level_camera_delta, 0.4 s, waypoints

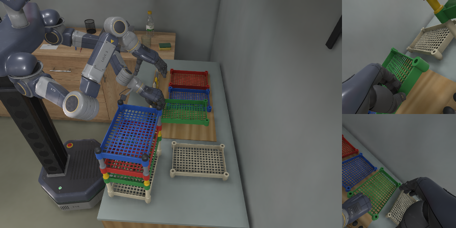R -68 572 814, 0 100 0, 99 0 12, 96, tips 15 -12 123, 21 106 124, 4 106 125, -13 107 122, -28 104 102. L -30 834 866, 37 93 2, -86 33 38, 0, tips 17 -44 123, 21 -56 126, 4 -52 125, -12 -48 122, -28 -51 110. Base. Camera 945, 3 71 71, 100 -4 0

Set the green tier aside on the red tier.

R500500500500500500500 L563497627502499500500t503457469i497534479m501513492r501508495l500500500
